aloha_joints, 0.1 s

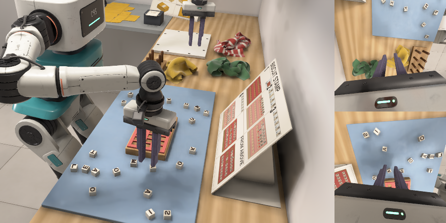R joints 95 69 -95 95 -88 90 128, 457 -410 84, -1 1 -100, -97 22 1, 27. L joints 114 40 -103 87 -72 94 -31, 502 226 202, 0 0 -100, -97 -23 0, 27. Torso joints 291. Base. Camera 601 -1035 664, -13 83 -55, 98 19 5
[1.990, 0.705, -1.790, 1.526, -1.257, 1.641, -0.545, 0.21, 1.661, 1.205, -1.660, 1.652, -1.530, 1.567, 2.242, 0.21, 0.291, 0.000, 0.000, 0.000]

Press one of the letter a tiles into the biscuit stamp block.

[1.989, 0.705, -1.790, 1.526, -1.258, 1.641, -0.545, 0.21, 1.651, 1.220, -1.651, 1.534, -1.542, 1.567, 2.144, 0.21, 0.291, 0.000, 0.000, 0.000]
